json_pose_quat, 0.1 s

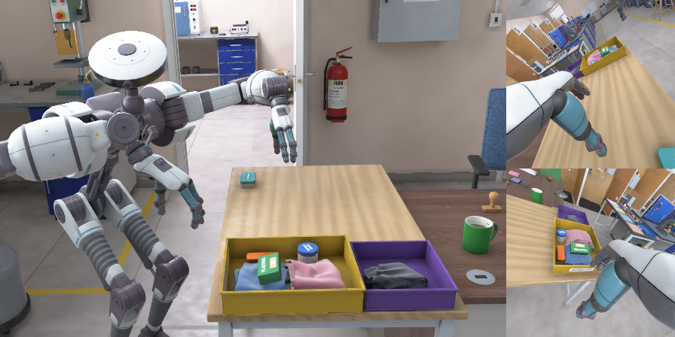R 616 -206 185, -1 10 -99, 99 16 0, 100, tips 21 -2 153, 30 118 155, 6 119 155. L 509 366 159, 11 -6 -99, -81 57 -13, 119, tips 21 12 152, 30 -128 154, 6 -129 155. Base. Camera 1523 -931 757, -62 69 -37, 75 66 -3
{"right": {"position": [0.616, -0.206, 0.185], "rotation": [0.039, -0.648, -0.760, -0.035], "gripper": 0.100, "thumb": [0.021, -0.002, 0.153], "index": [0.030, 0.118, 0.155], "middle": [0.006, 0.119, 0.155]}, "left": {"position": [0.509, 0.366, 0.159], "rotation": [0.035, -0.460, 0.885, -0.055], "gripper": 0.119, "thumb": [0.021, 0.012, 0.152], "index": [0.030, -0.128, 0.154], "middle": [0.006, -0.129, 0.155]}, "base": [0.000, 0.000, 0.000]}

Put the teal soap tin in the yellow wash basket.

{"right": {"rotation": [0.038, -0.648, -0.760, -0.035], "gripper": 0.101, "thumb": [0.021, -0.003, 0.153]}, "left": {"position": [0.475, 0.397, 0.151], "rotation": [0.027, -0.418, 0.906, -0.056], "thumb": [0.021, 0.012, 0.153]}}
